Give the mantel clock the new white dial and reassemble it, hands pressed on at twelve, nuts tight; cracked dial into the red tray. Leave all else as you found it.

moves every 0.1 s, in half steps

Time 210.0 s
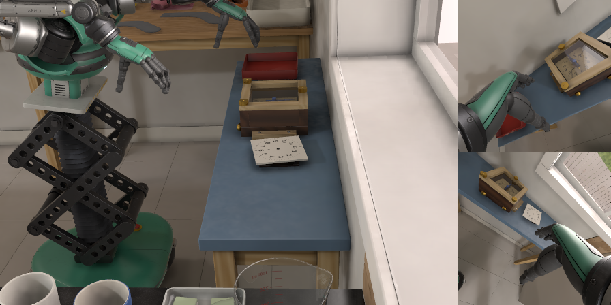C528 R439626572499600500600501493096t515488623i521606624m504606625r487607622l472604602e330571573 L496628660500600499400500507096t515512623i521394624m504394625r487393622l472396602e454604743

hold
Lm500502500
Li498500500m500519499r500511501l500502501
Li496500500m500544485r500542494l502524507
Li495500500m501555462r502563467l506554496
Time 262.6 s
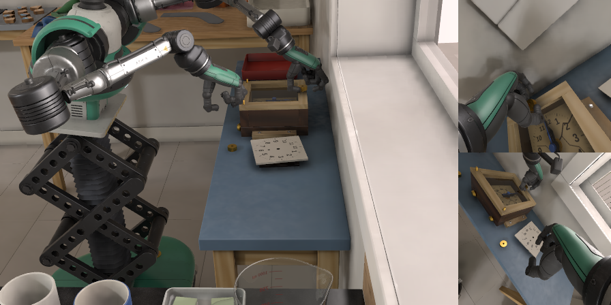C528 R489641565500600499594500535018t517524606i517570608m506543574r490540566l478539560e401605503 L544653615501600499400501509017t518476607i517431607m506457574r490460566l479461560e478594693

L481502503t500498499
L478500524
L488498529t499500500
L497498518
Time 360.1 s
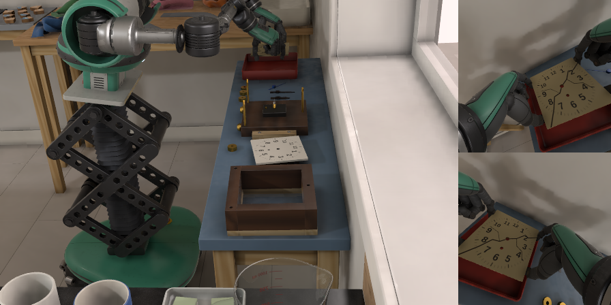C528 R524658710504597522599499487047t511505623i515589624m507544574r490540566l479539559e475610619 L528657743498597476400500510046t512495624i515411624m506456574r490459566l479462559e435603808

R496504508 L497506490t501499500
hold
hold
hold
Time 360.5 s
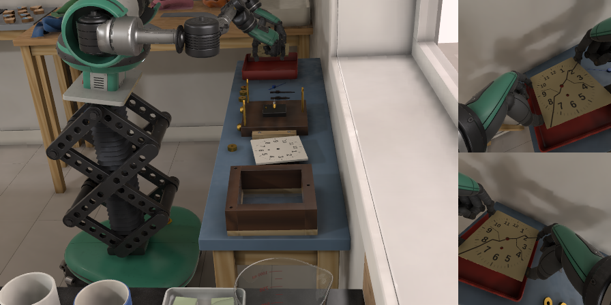C528 R524658710504597522599499487047t511505623i515589624m507544574r490540566l479539559e475610619 L528657744498597476400501510046t512495624i515411624m506456574r490459566l479462559e435603808

hold
R498502510t500499501 L498502491t501500499
R500514516 L500514497
R504530523 L503530503
R504538523t503500500 L504540505i504501500
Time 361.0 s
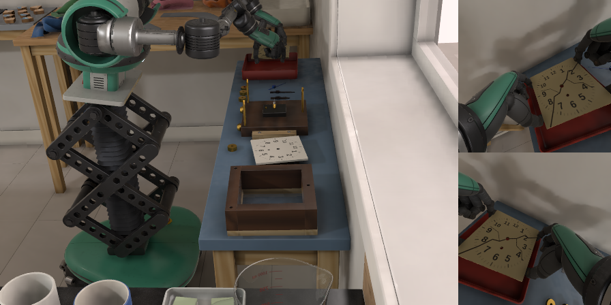C528 R525661711504597522599499487048t511504624i515589624m507544574r490540566l479539559e475612621 L528660745498597476400500510046t512495623i515411624m506456574r490459566l479462559e435604808

R501540520t501501500 L503542500
R499540514t501501499 L500540494
R498538510t501501499 L498538491
R498530510 L497530490t502501501
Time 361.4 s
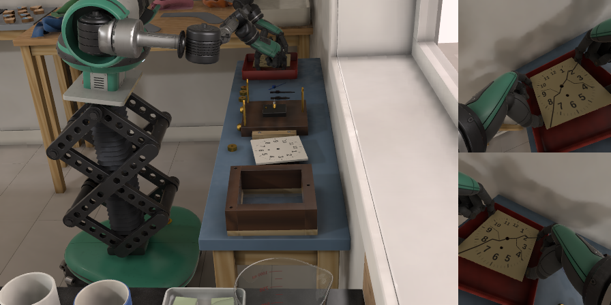C528 R525670713504597522599499488047t512505623i515589624m507544574r490540566l479539559e474616622 L529669746498597476400500510046t511495623i515411624m506456574r490459566l479462559e437605807

R498520510t502500499 L497522490
R496510508 L497512490
R496504508t503500500 Lt501500500
Rt505499500i504498500
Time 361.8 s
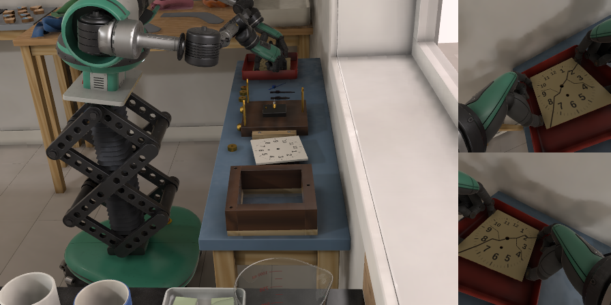C528 R525673713504597522599499488046t513505622i515589624m507544574r490540566l479539559e474618623 L529671746498597476400500510047t512496624i515411624m506456574r490459566l479462559e437606807

R498500510 Li503501501
Rt505497502i504501502 Lt501502502i503499503
R498500507t506497502i504502502e502494499 L496504493t502502502
R497500503t507496502i504502502 L497504497t503502502i504499502
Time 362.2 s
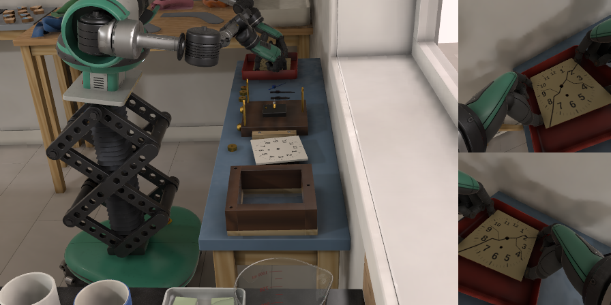C528 R525673713504597523599499488048t515504624i515590625m507544574r490540566l479539559e474617622 L529671746498597476401500510048t511496625i515409626m506456574r490459566l479462559e437606807

R496502501t504497501 L497506500
R497502500i503502501 L498506501t503501500i501501500
R497502497t500499500i501500500 L498506504t503494500i500507500m500500497r500500498l500499498
R498500494t498510500i499490500m500500499r500500499l500500499 L498504507t502488500i500513500r500500497l501500497
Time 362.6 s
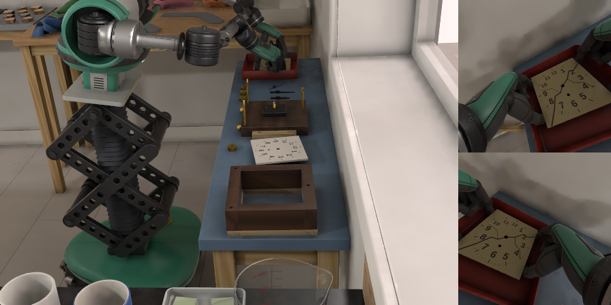C528 R525673712504597523599499489051t518502625i517591626m506544574r490540566l479539559e474617621 L529671747498597476401500511048t514496625i515411626m506456574r490459566l478461559e437606807

R499496493t499525499i499476498m500500497r500500497l500500497 L498500507t501488500m500500497l501499497
R500490494t501539494i501463493l501500497 L500492503t500488499i500509499m500500497r500500497l501499497
R500480497t499491499i499512499m500500502r500500502l500500501 L501482502t500495499i500502499m500500497r500500497
R500472497r500500502l500500502 L500472503t499513499i499487499m500500504r500500502l500500503
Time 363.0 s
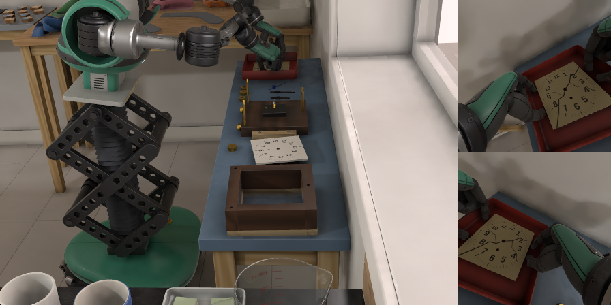C528 R524671711504597523599499490010t517529623i517564624m506544572r490540564l479539557e474616620 L529670748497597476401500511028t516483625i516424626m506456569r490459562l479460555e436606808

R499462496m500500502 L498462504i499485500r500501505l500500503
R498454494r500500501l500500501e501474492 L500454506l500500503
R499440493e501468489 L502442506t500504500r500500502l500500502
R501434492e501468489 L502434506
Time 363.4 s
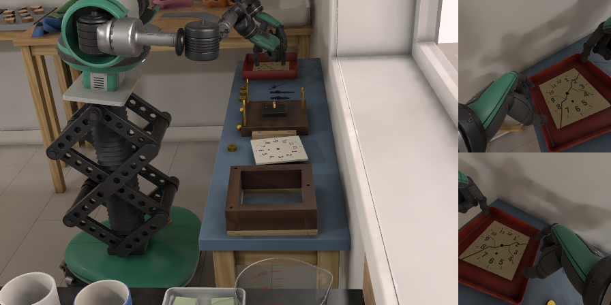C528 R524661710504597523599499489050t515503624i515591625m506544574r490540566l478539559e474611618 L530660749498597476401501511050t515498625i515409626m506456574r490460566l479460559e434605808

R499456493 L500456506
R499482498500498500500 L500482503
hold
R500500500
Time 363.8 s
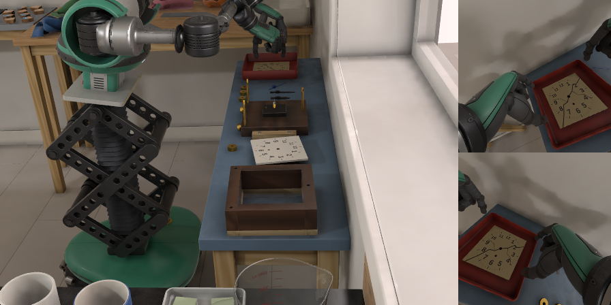C528 R524655709504597523600499490050t515502624i515591625m506544574r490540566l478539559e475609617 L530654750498597476401501512050t515498625i515409626m506456574r490460566l479460559e433604809

R500498494t500501500i500498499 L500498494i500502499
R505488465t499502499 L503488469t500498499i500501500
R508478431 L507476442t500496500i500504500m500500499r500500499e532484489
R513470406 L510468421500498500500t501500500i500501499m500501500r500500499e549476480
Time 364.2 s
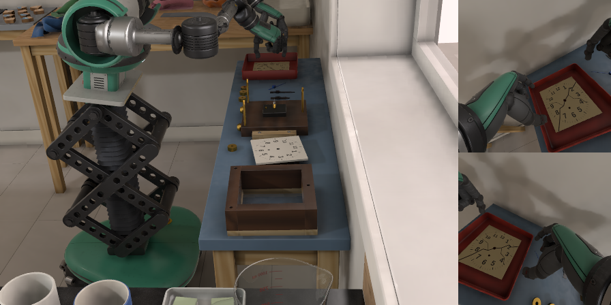C528 R525653702504597523599499490047t515504624i515589624m506544574r490540566l478539559e473608611 L530652744498597475401501512047t515496624i515411625m506456574r490460566l479460559e437603807

R513468398500498500500 L511466413t500499499i500501500r500500499e553472476
R512468396e465486415 L509466411500498500500t500500499i500498499r500500501
R510466400t501500500e460484421 L509466417502498499500i500499499r500500501e555478469
R510468416500498500500e464486439 L509470430m500499500e548484470
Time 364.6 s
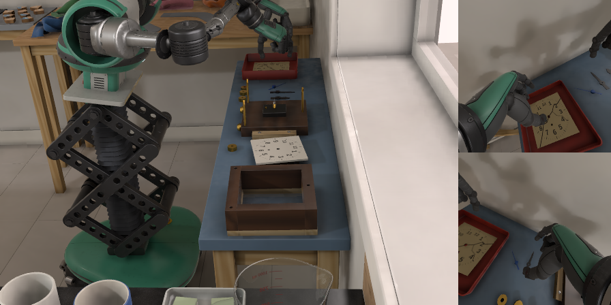C528 R528646681503597523600499491047t514504623i515589624m506544574r490540566l478539559e466605593 L533645726498597476401501510046t515495624i515411624m506457574r490460566l479460559e448597801

R507480434e471494453 L505482446500498500500t499500500e536488475
R505488462 L504486471
hold
hold
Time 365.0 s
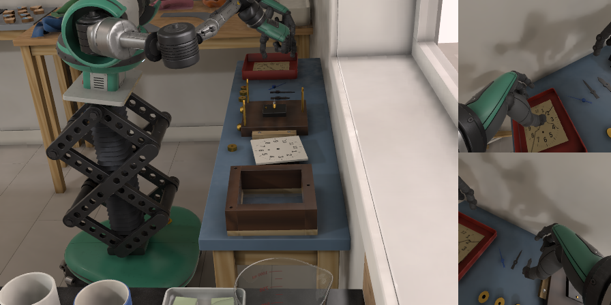C528 R529643671503597523600499492047t515505623i515589624m506544574r490540566l478539559e462604586 L533642718498597476400501509047t514495624i515411624m506456574r490460566l479460559e453595798

hold
hold
hold
B500497500
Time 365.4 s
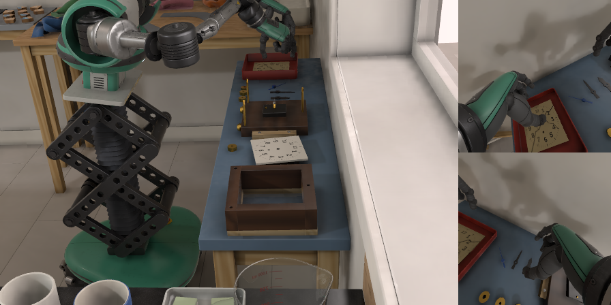C528 R529643672503597523600499492047t515505623i515589624m506544574r490540566l478539559e462604587 L533642719499597476400501509047t514495624i515411624m506456574r490460566l479460559e453595798

B500488500
B500476500
B500464500
B499453500
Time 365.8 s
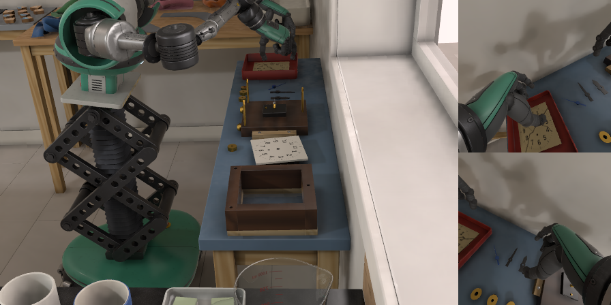C528 R528643664503597523600499492047t515505623i515589624m506544574r490540566l478539559e462604578 L533642711499597475400501509047t514495624i515411624m506456574r490460566l479460559e452595789

B499446500
B500442501
B500442501
B499444500
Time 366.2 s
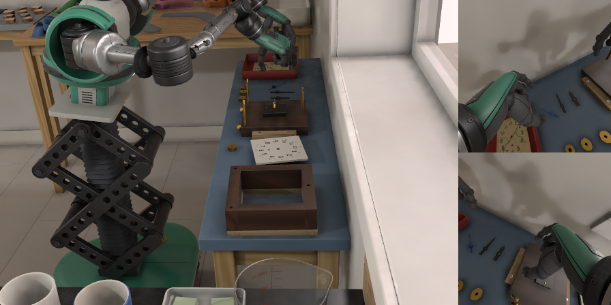C528 R526643639503597523600499492047t515505623i515589624m506544574r490540566l478539559e460604554 L530642686499597476400501509047t514495624i515411624m506456574r490460566l479460559e450595765

B499450500
B500458500
B500468500
B500480500
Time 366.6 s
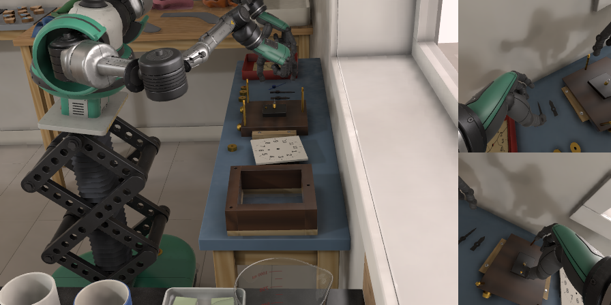C528 R524643620503597524600499492047t515505623i515589624m506544574r490540566l478539559e458604536 L529642667499597476400501509047t514495624i515411624m506456574r490460566l479460559e448595747

hold
hold
hold
hold
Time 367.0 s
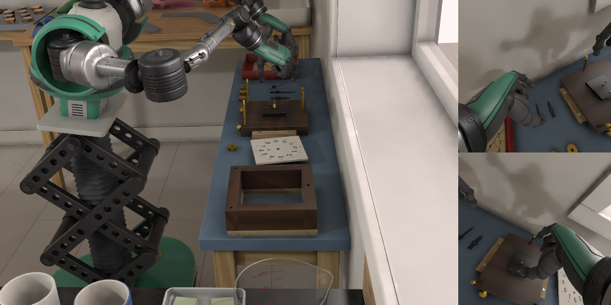C528 R524643620503597523600499492047t515505623i515589624m506544574r490540566l478539559e458604534 L529642667499597476400501509047t514495624i515411624m506456574r490460566l479460559e448595745

hold
R498500463500498500500 L494498461500498500500
R498500432500496500500 L491500430500496500500
R497500409500494500500 L487500407500494500500
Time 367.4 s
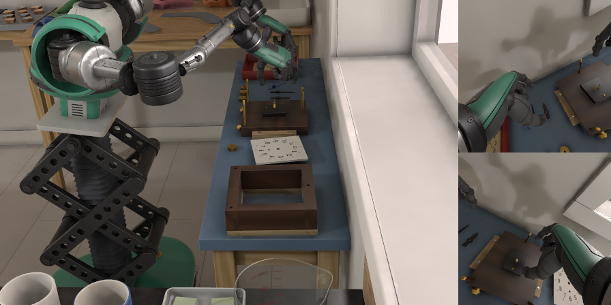C528 R524644613502597523600499493047t515505623i515589624m506544574r490540566l478539559e454605529 L528642659499597476400501508047t514495624i515411624m506456574r490460566l479460559e452594742

R496498402500494500500 L486498399500494500500e555478444
R496498399500494500500e438498442 L485498395500494500500e556476433
R496500399500494500500e435498447 L486500397500494500500e556480427
R497498400500494500500e436500455 L486500397500494500500e555486423
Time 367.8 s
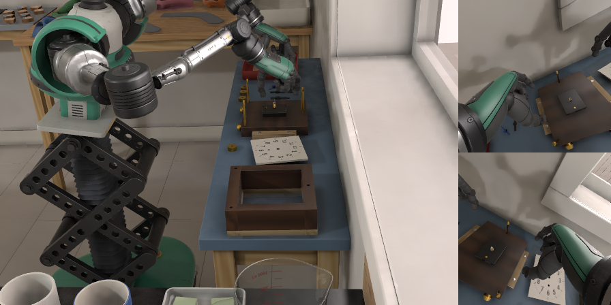C528 R523644592501597523600499498047t515505623i515589624m506544574r490540566l478539559e441606517 L525642638499597476400500503047t514495624i515411624m506456574r490460566l479460559e464590729

R497500400500494500500e438500460 L486498397500494500500e547486416
R496500399500494500500 L484500396500494500500e542486413
R496500399500494500500 L485500398499494498500
R496498399500494500500 L485500398499494498500
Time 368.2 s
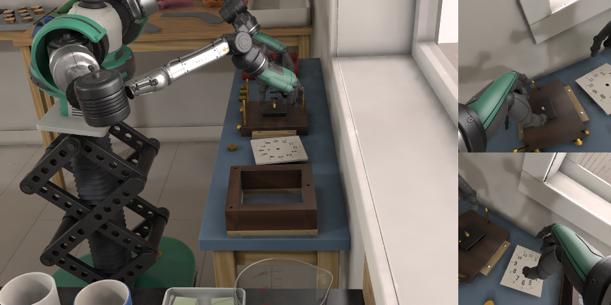C528 R523644571500597523600500502047t515505623i515589624m506544574r490540566l478539559e428606509 L522642616500597476400500499047t514495624i515411624m506456574r490460566l479460559e473588710

R496500402500494500500 L486500397500494500500
R496504402500494500500 L486502397500494500500e517496399
R497512406500494500500 L486512402e510498403
R498542432 L490540425499496498500
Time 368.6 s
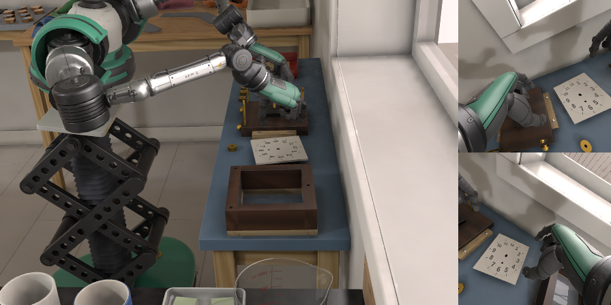C528 R522645550499597524600500507047t515505623i515589624m506544574r490540566l478539559e419606506 L519644594501597476400500495047t514495624i515411624m506456574r490460566l479460559e477587689

R499572464498498501500 L494570453
R501576489 L499576477
R501560502 L502564493
R498534504 L500536500
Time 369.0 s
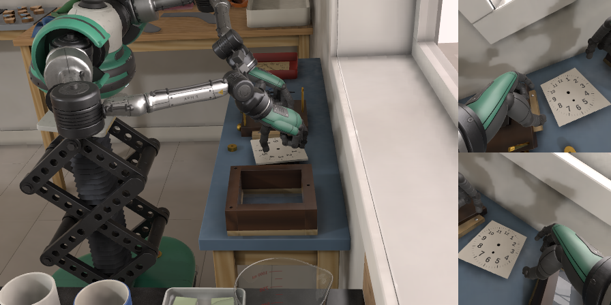C528 R522659545498597523600501508047t515505623i515589624m506544574r490540566l478539559e418609505 L518658587501597476400500493047t514495624i515411624m506456574r490460566l479460559e479595681

L498512501
hold
hold
hold
hold
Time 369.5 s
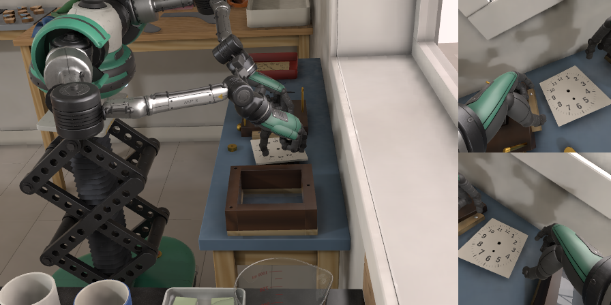C528 R522661545498597523600500508047t515505623i515589624m506544574r490540566l478539559e418610505 L518660588502597475400500493047t514495624i515411624m506456574r490460566l479460559e479596681

R501500502 L500498503
hold
hold
hold
R500520506 L500520497e499500490
